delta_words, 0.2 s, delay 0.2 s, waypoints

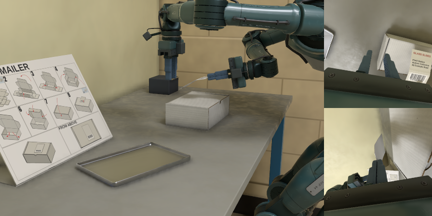R 181 250 1500, -96 20 19, 19 98 -9, 0. L 31 229 1395, 0 100 1, 43 0 90, 30. Base. Camera 416, 0 24 97, 100 0 0

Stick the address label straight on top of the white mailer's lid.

R right 1 down 1 near 5 tipaway 0 close 1 L right 0 tipaway 0 B499500500
